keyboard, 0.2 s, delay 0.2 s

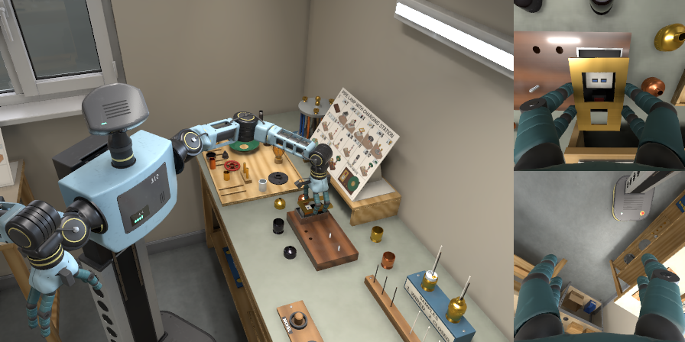R -391 751 556, 0 100 0, 52 0 85, 112, tips 19 -66 131, 19 66 131, -19 66 131, -19 -66 131. L 225 1075 1247, 0 100 0, -33 0 94, 63, tips 19 39 131, 19 -40 131, -19 -40 131, -19 39 131. Base. Camera 1175, 0 59 80, 100 0 0

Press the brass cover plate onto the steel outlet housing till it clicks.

L> a1 f4 x15
